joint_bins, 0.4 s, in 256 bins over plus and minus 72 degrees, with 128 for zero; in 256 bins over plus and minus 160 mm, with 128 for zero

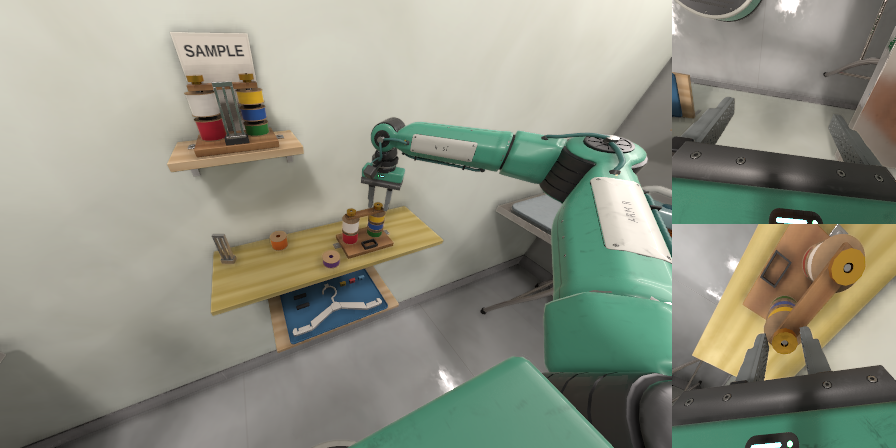R joints 109 54 -107 91 -78 88 -101, 624 -362 129, -1 1 -100, 69 72 0, 37. L joints 1 87 23 129 103 -110 41, 365 437 175, 0 0 -100, 0 100 0, 110. Torso joints 587. Base. Head -21 38. Camera 134 -31 510, 73 -29 -62, -36 -93 0

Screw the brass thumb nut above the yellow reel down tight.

128 128 128 128 128 128 133 51 128 128 128 128 128 128 128 255 128 128 128 128 128 128
